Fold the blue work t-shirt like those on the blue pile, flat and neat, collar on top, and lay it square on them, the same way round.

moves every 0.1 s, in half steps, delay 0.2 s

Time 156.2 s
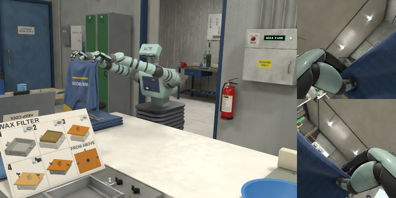C511 R372538749446557438462418457005t514532604i519549605m503549605e414552858 L416538710446558439538582543004t514468604i517451605m504451605e518554765

R504496506
L504496506
R504496506
hold
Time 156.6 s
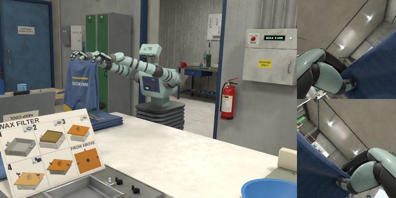C511 R372538749446557438462418457005t514532604i519549605m503549605e414552858 L415538710446558439538582543004t514468604i517451605m504451605e518554765

hold
hold
hold
L505496504
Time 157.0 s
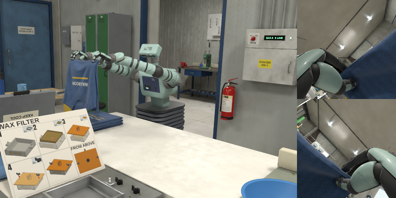C511 R372538749446557438462418457005t514532604i519549605m503549605e414552858 L416538710446558439538582543004t514468604i517451605m504451605e518554765

hold
hold
hold
hold
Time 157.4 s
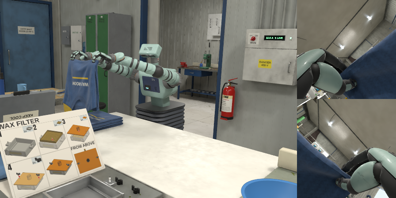C511 R372538749446557438462418457005t514532604i519549605m503549605e414552858 L416538710446558439538582543004t514468604i517451605m504451605e518554765

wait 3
R504498506 L505496504 B501500500
R507498510 L507496508 B503500500
R508496510 L508498510 B504500500
R510498511 L510500511 B506500500
R513498515 L513498515 B508500500
R514498517 L516496518 B510500500
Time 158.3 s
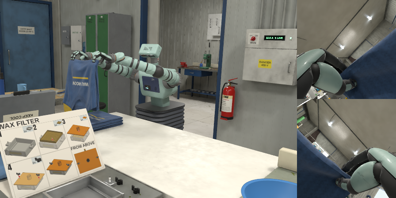C511 R372538749446557438462418457005t514532604i519549605m503549605e412552858 L416538711446558439538582543004t514468604i517451605m504451605e518555763

R515498520 L518496519 B511500500
R519496522 L519496522 B512500500
R521496525 L520496523 B514500500
R524496524 L521496525 B515500500
